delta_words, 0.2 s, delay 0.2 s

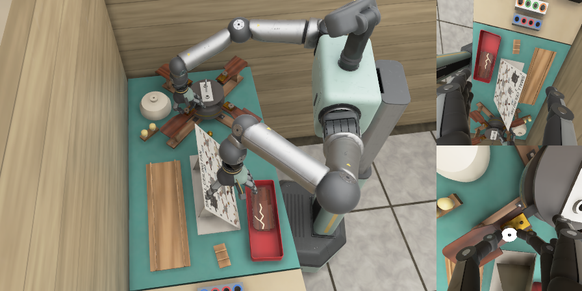R -156 1416 1152, 6 100 5, 91 -8 40, 21, tips 0 -20 145, 23 80 144, 0 19 146, -23 82 143. L 37 1123 579, 0 100 0, -97 0 -26, 126, tips 0 76 145, 23 -74 147, 0 -74 147, -23 -74 147. Base. Camera 1565, 0 83 56, 100 0 0

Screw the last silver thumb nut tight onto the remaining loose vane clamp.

R right 1 near 3 cw 54 tipleft 1 close 15t500516493i500499501m500477490r500497502 L right 0 B500500500
